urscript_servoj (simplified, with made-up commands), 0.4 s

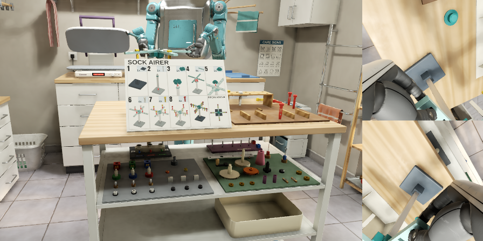R joints 13 3 -8 109 32 -73 155, 525 -88 1166, 76 65 2, -1 5 -100, 0, tips 15 35 124, 17 55 125, 6 45 62. L joints 14 5 -1 112 31 -81 153, 526 154 1168, 80 -59 -6, 5 -4 100, 0, tips 16 -37 123, 17 -56 125, 7 -45 63. Torso joints 537. Base. Camera 2027 559 1208, -93 -27 -27, -28 96 2
right: servoj([0.2334, 0.0463, -0.1467, 1.8973, 0.5581, -1.2727, 2.6983])
right: rq_move(255)
right: set_thumb([0.015, 0.035, 0.124])
right: set_index([0.017, 0.055, 0.125])
right: set_middle([0.006, 0.045, 0.062])
left: servoj([0.2371, 0.0873, -0.0250, 1.9521, 0.5332, -1.4083, 2.6735])
left: rq_move(255)
left: set_thumb([0.016, -0.037, 0.123])
left: set_index([0.017, -0.056, 0.125])
left: set_middle([0.007, -0.045, 0.063])
set_torso([0.537])
set_base([0.000, 0.000, 0.0000])

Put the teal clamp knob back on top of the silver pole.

right: rq_move(179)
right: set_thumb([0.015, 0.016, 0.124])
right: set_index([0.015, 0.077, 0.125])
right: set_middle([0.006, 0.043, 0.071])
left: rq_move(178)
left: set_thumb([0.015, -0.016, 0.124])
left: set_index([0.015, -0.077, 0.126])
left: set_middle([0.006, -0.044, 0.071])
set_base([0.000, 0.000, 0.0001])
